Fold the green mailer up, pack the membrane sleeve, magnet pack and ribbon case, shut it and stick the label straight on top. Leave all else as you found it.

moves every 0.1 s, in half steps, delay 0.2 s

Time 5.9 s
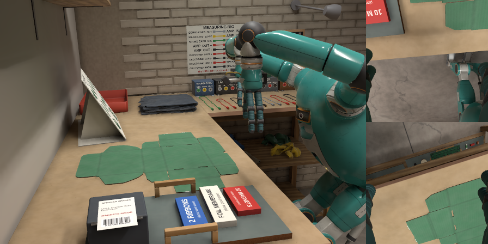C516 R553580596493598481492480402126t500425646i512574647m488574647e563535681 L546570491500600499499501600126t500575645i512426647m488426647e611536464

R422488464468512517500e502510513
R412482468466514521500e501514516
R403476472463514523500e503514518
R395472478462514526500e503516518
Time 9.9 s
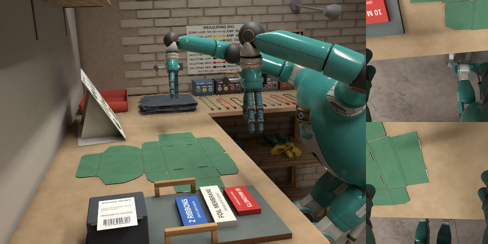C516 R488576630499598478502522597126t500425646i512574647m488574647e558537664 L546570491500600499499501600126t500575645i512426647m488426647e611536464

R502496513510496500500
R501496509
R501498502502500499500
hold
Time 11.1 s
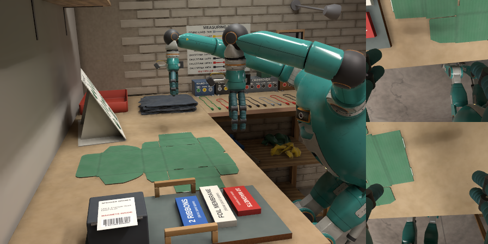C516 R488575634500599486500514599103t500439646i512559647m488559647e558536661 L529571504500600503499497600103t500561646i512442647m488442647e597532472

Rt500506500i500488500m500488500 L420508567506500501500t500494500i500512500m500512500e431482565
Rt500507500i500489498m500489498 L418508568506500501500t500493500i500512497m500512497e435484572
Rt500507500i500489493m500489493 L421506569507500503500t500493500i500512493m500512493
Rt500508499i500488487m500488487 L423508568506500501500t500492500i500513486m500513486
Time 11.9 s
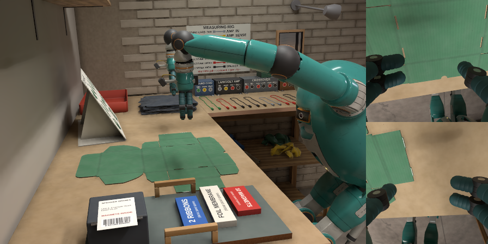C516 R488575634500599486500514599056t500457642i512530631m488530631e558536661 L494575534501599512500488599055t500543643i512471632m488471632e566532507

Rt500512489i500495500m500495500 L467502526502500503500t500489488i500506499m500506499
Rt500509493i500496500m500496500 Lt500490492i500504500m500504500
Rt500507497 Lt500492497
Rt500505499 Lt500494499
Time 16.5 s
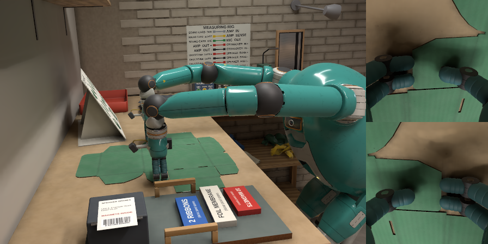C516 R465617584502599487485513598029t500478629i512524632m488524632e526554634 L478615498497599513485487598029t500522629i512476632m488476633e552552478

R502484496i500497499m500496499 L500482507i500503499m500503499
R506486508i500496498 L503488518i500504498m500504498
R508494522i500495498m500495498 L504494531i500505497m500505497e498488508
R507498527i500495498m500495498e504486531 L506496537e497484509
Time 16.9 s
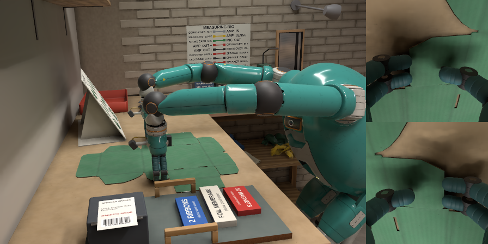C516 R465614585502599487485514598029t500478629i512524632m488524632e526553635 L478613499498599514485486598030t500522629i512476633m488476633e553551478

R508498529i500495498m500494498 L507498539i500505497m500505497
R508494526i500495498m500494498 L507498539i500505497m500505497
R509496523i500494497m500494497 L506496537m500506497
R505478504 L502476535i500506498
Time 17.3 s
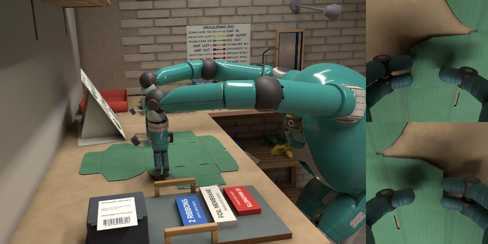C516 R466614591502599487485514598028t500478629i512523632m488523632e527551642 L479613505497599513485486598028t500522629i512477631m488477632e553549479

R505458482497498499500 L498458533
R507450464494498499500m500494497 L496450539506500501500i500506498
R509454453492498498500 L494456548510502500500m500507497
R509466445488498496500 L493468556514502500500i500506498
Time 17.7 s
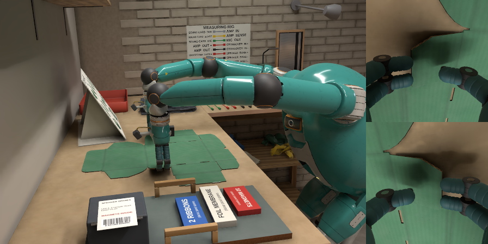C516 R467606591502599485485515598027t500478629i512522630m488522630e528548642 L479605511497599514484485598028t500522629i512478630m488477630e552545482

R511478442485500496500i500496500 L493480561516502501500m500505499
R510492440483500497500m500498501 L493492561517500500500i500502501m500503501
R510502440481500496500i500501502m500500502 L492500559520500501500i500499503m500500503
R510514444478500496500i500503503m500502503 L493512556521500502500i500497504m500498503
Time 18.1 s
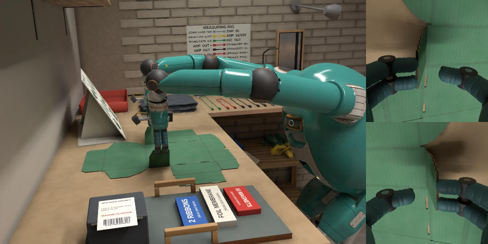C516 R469600580503597475485525596021t500478629i512516627m488516627e528546638 L477598523496597525485475596020t500522629i512485627m488484627e551545486

R509526450478500496500i500505504m500504504 L494524551521500502500i500496504m500496504
R505536458476500497500i500505503m500505503 L494538541524500503500i500495502m500495503
R503544469476500497500i500503501m500504502 L496546529525500505500m500496502
R502552482481500496500m500504502 L497552517519500504500i500497500m500497500
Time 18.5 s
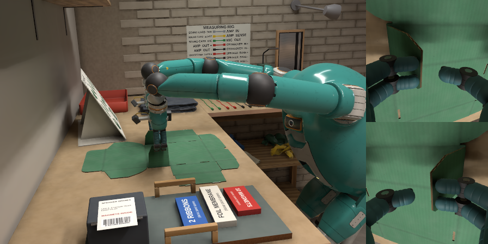C516 R471603569506592462486539591023t500478629i512519630m488518630e527552638 L476602534494592538486461591023t500522629i512482630m488482630e549550486

R502550492487500499500 L498550508513500501500m500497500
R501532497i500501500m500503501 L499532506
R500508500 L499508503
R499482496503500498500 L500482507497500499500m500497501
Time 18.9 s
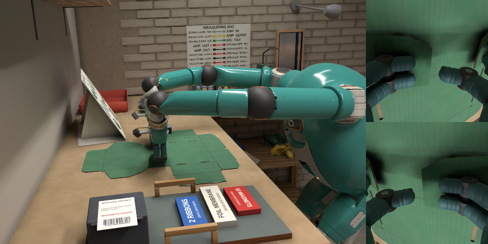C516 R471612566507587451487550586025t500478629i512520630m488520631e526559641 L475611537492587549487450586025t500522629i512480630m488480630e550557483

R500450493506500498500m500504501 L500448510494500499500
R500422500509500503500 L500420500490500500500
R502418511514500503500m500501500 L504418488486500497500e501444526
R503430518514500503500m500498499 L507430483486500497500m500501500
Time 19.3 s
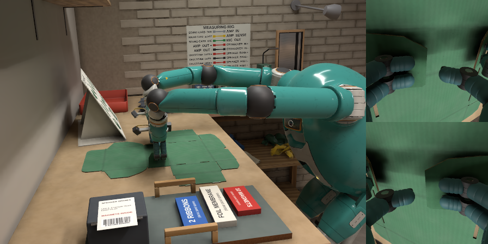C516 R471605565507588454487547587027t500478629i512521631m488523632e526553638 L475604538493588546486453587027t500522629i512479630m488478631e549551486

R506448523513500501500 L511448480487500499500
R518472534513500501500 L525472473488500496500
R532486543513500501500 L543486468488500496500
R550498562514500503500e520474574 L567500456486500497500
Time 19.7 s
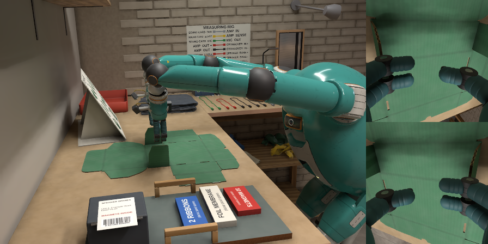C516 R473591571505593464486536592027t500478629i512521631m488522631e528545639 L478590533494593536485464592027t500522629i512479630m488478631e551542486

R566508574516500501500e530474589 L585506446483500497500
R576514579517500500500e535480590 L593512445483500497500
R580518576516500501500e539482585 L597516450484502499500
R584526566513500501500 L602528461488502496500
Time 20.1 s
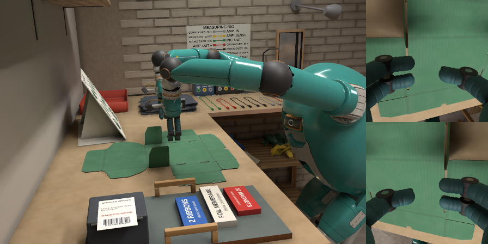C516 R484592584504596474486527595027t500478629i512521631m488522631e534539657 L493590524495596526485474595027t500522629i512479630m488478631e562536470

R589534555510498500500 L603534473491500497500e558494443
R593540550509498499500 L603538477492500496500e558496447
R593540547506500498500 L603538480493500497500e556500454
R583536540504500499500 L591536483495502496500e549504461
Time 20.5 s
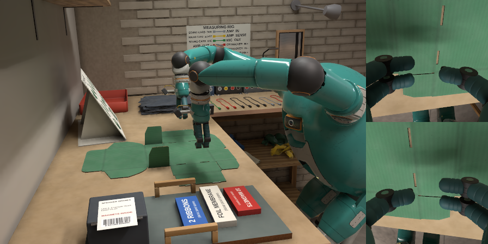C516 R503598598502598482485518597027t500478629i512521631m488522631e544538674 L515597516496598517485482597027t500522629i512479630m488478631e576535457

R567530534506500498500 L574528488496502498500
R537516518 L541516493
hold
hold
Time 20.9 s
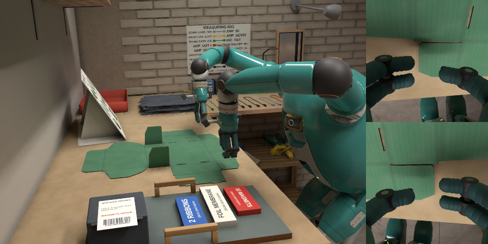C516 R520605607502599486485514598027t500478629i512521631m488522631e550539683 L534604513497599514485486598027t500522629i512479630m488478631e585536450

hold
R500524500 L498524501
R499546498 L498546501
R499548498 L498548501
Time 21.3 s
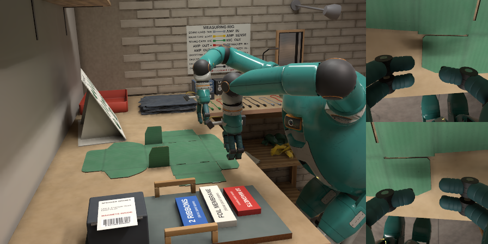C516 R520607607502599486485514598027t500478629i512521631m488522631e550540683 L534606513497599514485486598027t500522629i512479630m488478631e584536450

R499538498 L497538499
R500530500 L498530501
R501522497 L501522504
R502512489 L500512510
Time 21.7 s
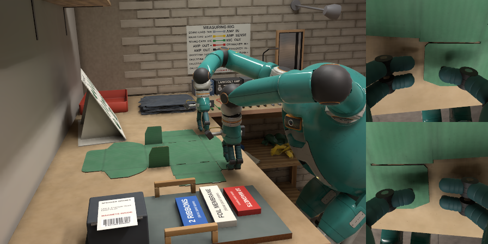C516 R519615607502599487485514598027t500478629i512521631m488522631e548543682 L533614513498599514485486598027t500522629i512479630m488478631e582540450

R504508481 L498506518
R503508476 L496504522e483492517
R501506477e487494482 L496502522i500500501
R501496484i500501502m500501502 L497492514m500500501
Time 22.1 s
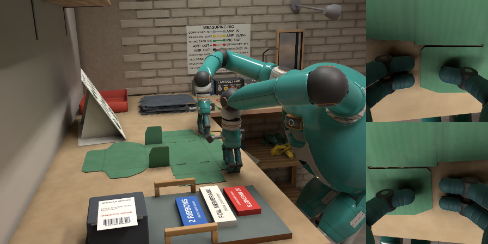C516 R520617604502599487485513598026t500478629i512521629m488521629e546543680 L533616516497599514485486598026t500522629i512479630m488479630e579539452

R502482489 L498480508502500499500
R503464486i500498501m500498501 L496462512
R504450481497500499500i500496499m500496499 L498450521i500504499m500504499
R504448471494498499500m500494498 L496448532506500501500i500506498m500506498
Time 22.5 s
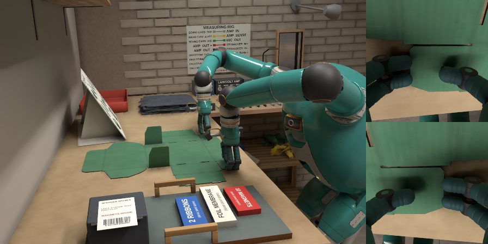C516 R520613602502599487485513598031t500478629i512526633m488526633e546541678 L532612518498599513485486598030t500522629i512475632m488475632e579537453

R506454459490498500500i500493497m500493497 L494452541508500502500i500507498
R508462448487500499500i500491497m500491497 L492462552513500501500i500509497m500509497
R508474441483500497500i500490497m500489497 L491476557516500501500i500509498m500509497
R509492435481500496500i500491498 L492492559518502502500i500507499m500507499
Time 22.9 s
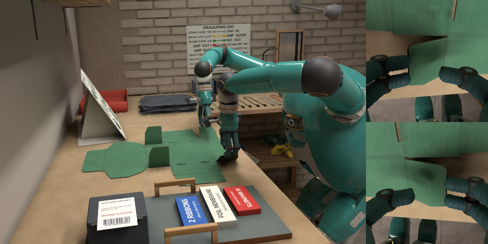C516 R521603596502599483485517597032t500478629i512527632m488527632e545538676 L532601524497599517485483597030t500522629i512475631m488475631e578534456

R508506438479500495500i500495501m500495501e486504483 L492504559521502502500i500503501e485506510
R507518444479500495500i500500503 L493516556523500501500i500499503m500499502e486510507
R506528449478500496500i500504504m500504504 L492526552523500501500i500496504m500496504
R505536458473500497500i500505502m500504503 L492536542527500503500i500495504m500495503
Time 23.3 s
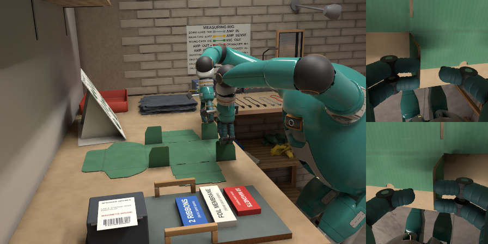C516 R523600583505595470486530594019t500478629i512514627m488514627e542538672 L530599536495595530486470594019t500522629i512486627m488486627e574535458

R506544469473500497500i500505502m500505502 L496544529527500503500i500496502m500496501
R505552482482500498500i500504501 L498550518519498504500i500496502
R500550490487500499500m500504501 L500550510511498502500m500498500
R499532496i500502500m500503500 L501532504506500501500i500497501
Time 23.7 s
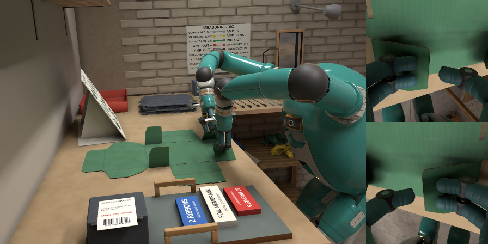C516 R525609575507588454487547587024t500478629i512519630m488519631e540546673 L528607545493588546487453587024t500522629i512481631m488480630e572542457

R502514499i500503501m500504501 L501510502i500496501
R501488494503500498500 L499484506498500497500
R502456492506500498500i500504502m500505502e501472487 L498454508495500496500e500470510
R500428500508500502500e506460491 L498428501492500498500e506458513
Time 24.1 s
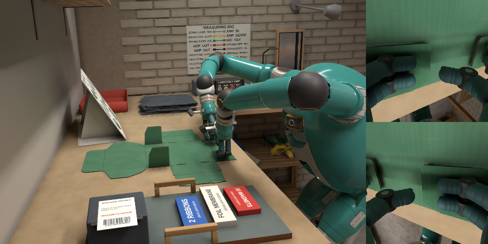C516 R525611574507588453487548587026t500478629i512521630m488521630e540547673 L528610546493588548486452587026t500522629i512479631m488479630e572543457

R500422510511500502500i500500501e510460493 L503422491487500499500i500499500e510460510
R497432517511500502500i500499500m500499500e511466495 L501430484487500499500i500501499e510466508
R492444520511500502500 L498444477489500498500i500502499e512472504
R486462529511500502500m500498499 L493464466489500498500
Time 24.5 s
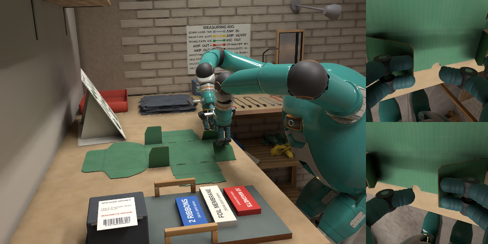C516 R524596575506591459486541590028t500478629i512522631m488523631e542538671 L528594544493591540486459590027t500522629i512477632m488479630e573534459

R477480540511500502500 L488480455489502498500
R460494559513500501500 L479494434487502499500
R449500574516500501500 L472502414486500497500
R443504583516500501500 L468506405486500497500
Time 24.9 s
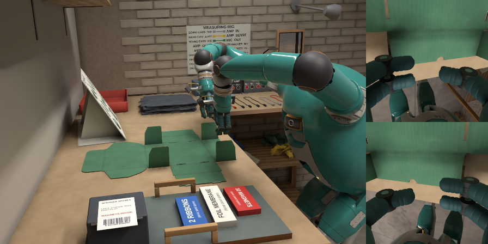C516 R520590583505594466486534593027t500478629i512522631m488522630e544536673 L527589536495594534486466593026t500522629i512479631m488479630e576533457

R441508584514500503500e514502520 L466508402484500499500e517504486
R441516584514500503500 L466516402484500499500e514504488
R440524583514500503500 L467524406487500499500e508514487
R440534578511500502500 L464536409490500500500e504520488
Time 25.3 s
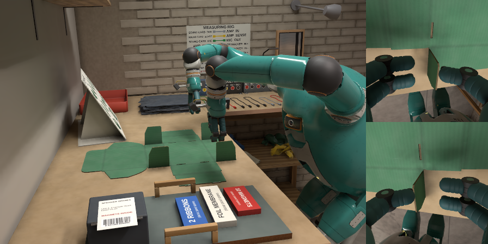C516 R507592601504597477485523596027t500478629i512522631m488521630e547538678 L520590514496597523485477596026t500522629i512479631m488479630e580534454

R441540573508500502500 L463540411492500498500e500516493
R448538565507500503500 L469538424492500498500
R459532553506500501500 L475530439493500500500
R476518529 L486518466
